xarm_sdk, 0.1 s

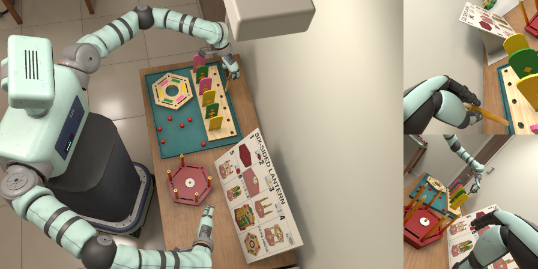R 585 -160 200, -3 32 -95, 7 94 32, 81, tips 13 -10 103, 18 89 104, 3 90 105. L 551 430 187, 0 0 -100, -86 50 0, 6, tips 12 -29 104, 20 -47 106, 6 -49 105. Base. Camera 601 -368 1439, -7 38 -92, 97 23 2
right.set_servo_cartesian([584.8, -160.3, 199.6, 161.3, -2.8, 176.6])
right.set_gripper_position(850)
right.move_thumb(12.6, -10.4, 103.3)
right.move_index(17.8, 89.0, 104.3)
right.move_middle(3.4, 89.7, 105.3)
left.set_servo_cartesian([551.3, 430.1, 187.5, 180.0, 0.1, -120.2])
left.set_gripper_position(67)
left.move_thumb(12.0, -29.4, 104.2)
left.move_index(20.3, -47.3, 105.9)
left.move_middle(5.5, -49.4, 105.5)
base.move(0.0, 0.0, 0.0)

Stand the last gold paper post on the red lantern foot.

right.set_servo_cartesian([584.6, -160.3, 199.7, 161.2, -2.8, 176.6])
left.set_servo_cartesian([572.5, 380.1, 194.6, 180.4, 0.1, -120.2])
left.set_gripper_position(23)
left.move_thumb(11.9, -31.6, 103.6)
left.move_index(19.9, -45.7, 105.4)
left.move_middle(5.5, -48.2, 104.6)
base.move(0.0, -0.1, 0.0)
